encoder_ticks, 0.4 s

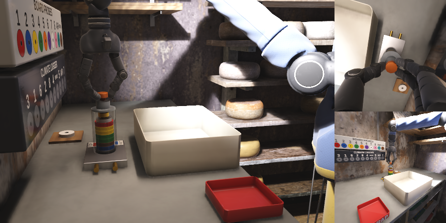R joints 3 131 -8 102 -76 38 139, 525 -728 1063, -1 0 -100, 81 -58 0, 22, tips 0 -22 176, 15 22 177, -15 22 177. Torso joints 497. Base. Camera 1162 -108 1222, -82 -52 -24, -53 85 -1
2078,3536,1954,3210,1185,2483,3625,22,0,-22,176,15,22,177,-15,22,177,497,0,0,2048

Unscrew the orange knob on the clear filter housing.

2070,3581,1909,3216,1257,2511,3120,6,0,-9,173,15,14,175,-15,14,176,497,0,0,2048
